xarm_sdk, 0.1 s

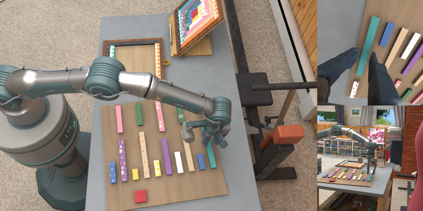R 763 5 57, -6 -3 -100, -94 -32 7, 28. Base. Camera 693 -458 1163, -12 47 -88, 98 18 -4
arm.set_servo_cartesian([763.2, 4.8, 57.0, 176.1, -0.3, -71.0])
arm.set_gripper_position(267)
base.move(0.0, 0.0, 0.0)

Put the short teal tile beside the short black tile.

arm.set_servo_cartesian([763.5, 5.5, 35.5, 176.2, -0.4, -71.0])
